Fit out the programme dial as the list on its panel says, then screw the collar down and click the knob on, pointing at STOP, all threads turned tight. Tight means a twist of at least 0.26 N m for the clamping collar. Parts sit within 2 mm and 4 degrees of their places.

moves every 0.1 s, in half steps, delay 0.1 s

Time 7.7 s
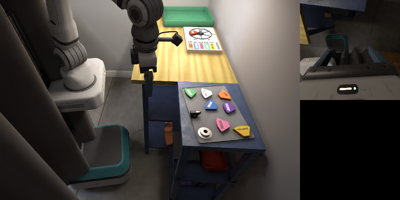C546 R498601366499600500513500401110e427515419

hold
B499500503
B497500510
B494500523
B491500537
R500500502 B488500552
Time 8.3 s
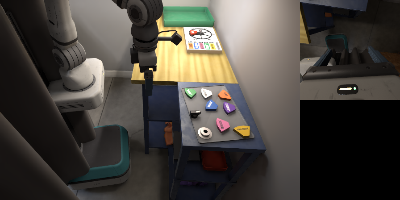C546 R498600368499600500515500401110e426515420

B485500565
R500500502 B482500578
B480500590
B479500600
R500500502 B478499609
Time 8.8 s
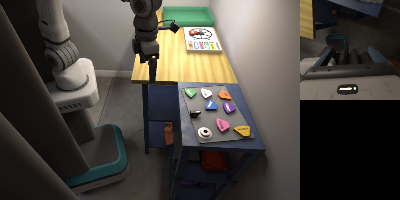C546 R498601384499600500532500405110e419515422

R500500502500498500500 B477498616
B477498622
B478499625
B477497623
B476495618
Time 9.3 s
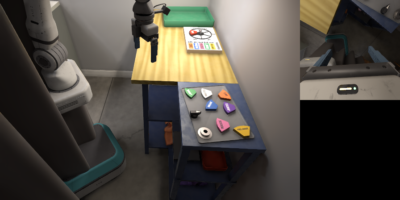C546 R495601414499600500558500419110e409515427

B479500607
B480499602
B479496592
B484500579
R500500506 B488501568
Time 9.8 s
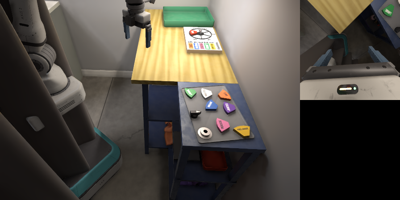C546 R486601436499600500578501437110e398515427

B490499556
B493499544
R500500500500502500500 B497500530
B502499523
B512500526
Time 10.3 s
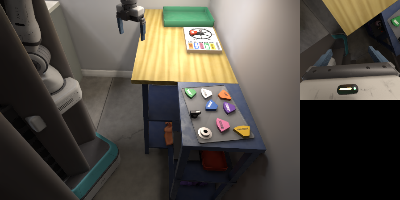C546 R480600448500600500584500446110e394515428

B523500535
B533500543
B540499555
B546501567
B547501574
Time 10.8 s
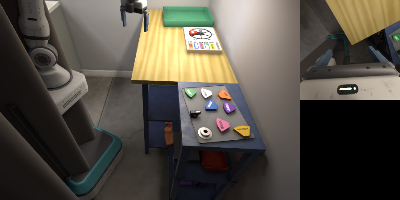C546 R483600473500600500589500455110e398515442

B545502576
B540503572
B533505559
B523504545
B512506525
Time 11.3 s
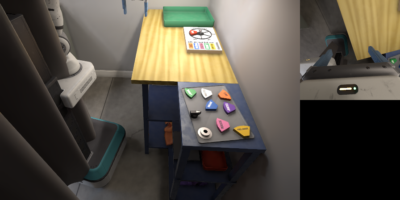C546 R480601514500600499596500474110e403515467

B504509503
R500498496 B502509493
B504509484
B506509472
R500500500 B508508458
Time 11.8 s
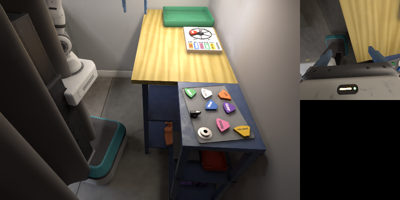C546 R480600518500600500597500475110e404515472

B510508445
B512507433
R502502500 B514507421
B516506409
B517505399
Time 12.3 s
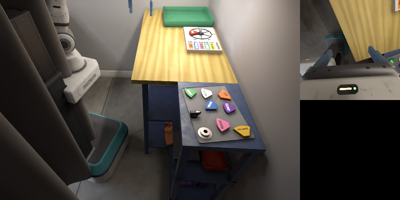C546 R490600513500600500594500465110e408515475

R500500498 B519504389
R500500498500502500500 B521502381
R502500500 B522501373
B522500366
R498498498 B524498362
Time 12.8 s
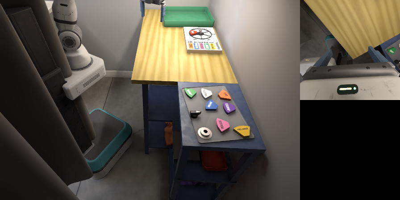C546 R505601496499600500582500443110e417515479

B526495360
B525496362
B525495362
B528490370
B527491378
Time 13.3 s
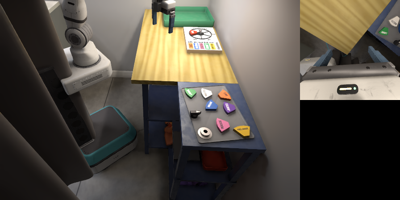C546 R518600463500600500557500418110e429515478

B524494384
B527488395
R514506495 B527486414
B521494431
R481486513 B520491434
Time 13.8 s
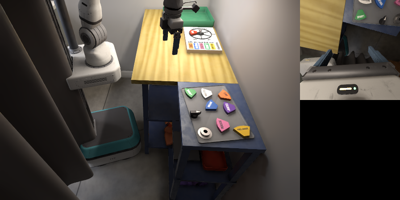C546 R520602426498600501523501403110e442515472

B519487444
B514490446
B513489446
R498496504 B513485458
B509486463
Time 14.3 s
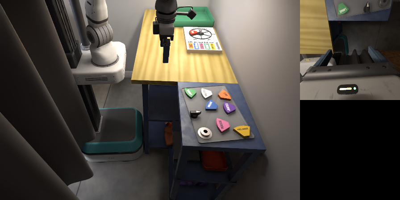C546 R515600407500600500502500400110e450515468

R496498504500498500500 B507487466
B505484473
B503484478
R502502500 B501484483
hold
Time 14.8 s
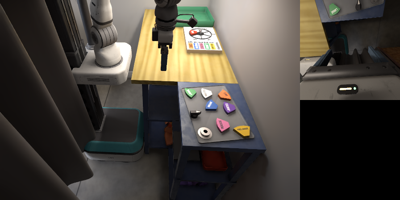C546 R513601400499600501494501400110e454515466

hold
R502500500
hold
hold
hold
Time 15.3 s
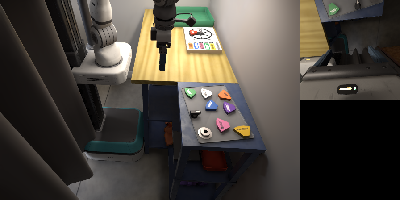C546 R513600399499600500493500400110e453515466

R510520495500500498460 B500500500
R521542490500498498460
R539570481500496496460
R550586476500496496462
R556592474500496494500
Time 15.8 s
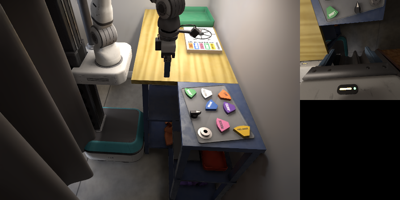C546 R518611397502600500495500400085e458516461

R560590471499496492500
R566584469499496492500
R574576466499494492500
R583566462499494490500
R589552459499494488500
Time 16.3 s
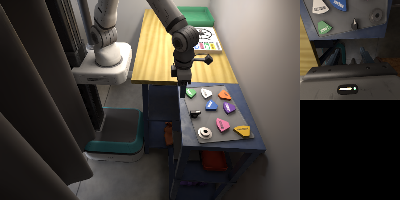C546 R536634388507600501500501400061e474525446

R597532457499492488500
R603512454499492488500
R605502452501492488500
R603498452501492488500
R605498452501492488500
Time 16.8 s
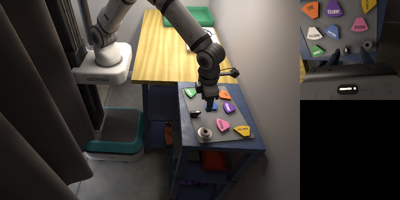C546 R562640376517599502507501400061e489540434

R605500454499492488500
R603510454501492488500
R599520454501494488500
R589536457501494488500
R576544466499494490500
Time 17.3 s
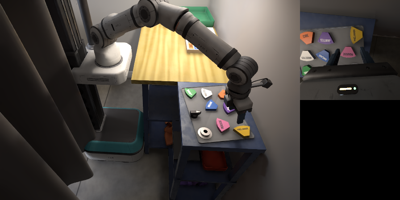C546 R588643364526596505513501401061e504562423

R552542476500496494500
R531532486500498496500
R514516493
R504504498500500498500
hold
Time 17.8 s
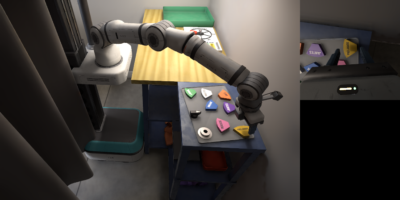C546 R598652359530595505516501401061e512584417

hold
R500524500500502500500
R500546500500504500500
R500546500
R498528500
R498514500
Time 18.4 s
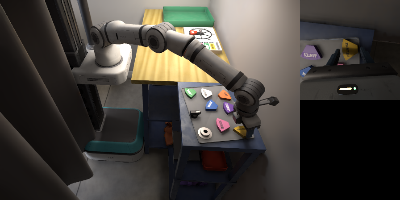C546 R598659359530595505514501401061e512586417

R500510500
R500506500
hold
hold
hold
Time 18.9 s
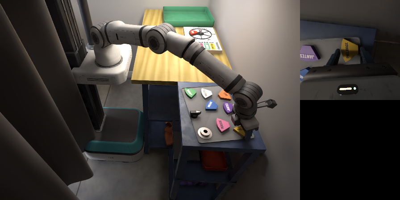C546 R598661359530595505514501401061e512586417

R500500500500500500460
R500500500500500498460
R500500500500500498460
R500498500500500500460
R500498500500500500490
R500498500500500500490
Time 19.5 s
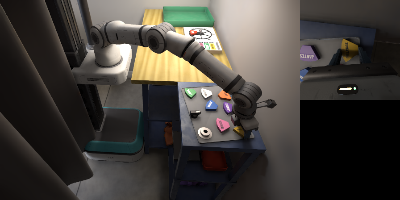C546 R598661359531595505514501401050e512586417

R500494500500500500490
R500474500
R498450504
R497426514
R496416532
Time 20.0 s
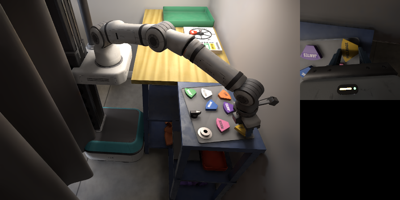C546 R598656360531595505514500401050e512583418

R495424571500496500500
R492444607500494500500
R492468629500494500500
R492488633500496502500
R490500635500494502500
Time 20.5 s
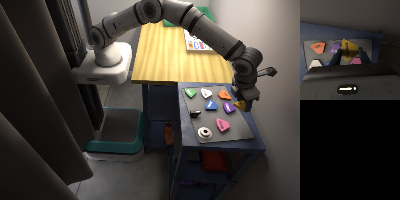C546 R597640380531595505517500402050e507558431

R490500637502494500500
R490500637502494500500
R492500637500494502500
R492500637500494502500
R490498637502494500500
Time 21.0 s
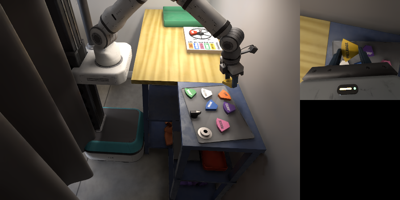C546 R595640416530595507522500402050e503542450

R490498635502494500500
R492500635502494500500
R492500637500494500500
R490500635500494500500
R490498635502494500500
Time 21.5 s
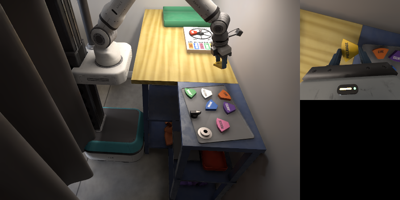C546 R593640453530595508527500404050e499534466

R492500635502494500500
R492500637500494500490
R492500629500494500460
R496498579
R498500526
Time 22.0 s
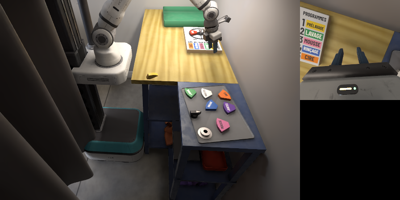C546 R591640488529595509532499405039e497531482

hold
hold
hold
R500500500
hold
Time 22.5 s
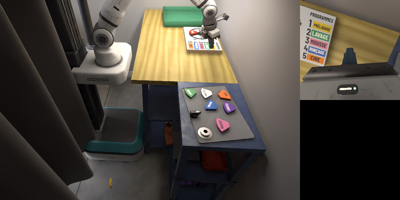C546 R591640492529595510532500405000e497531483

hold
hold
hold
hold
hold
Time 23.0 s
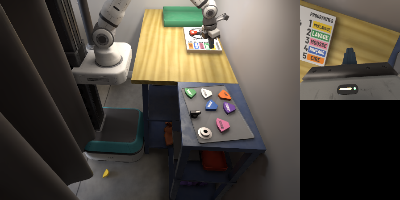C546 R591640492529595510533500405000e497531483

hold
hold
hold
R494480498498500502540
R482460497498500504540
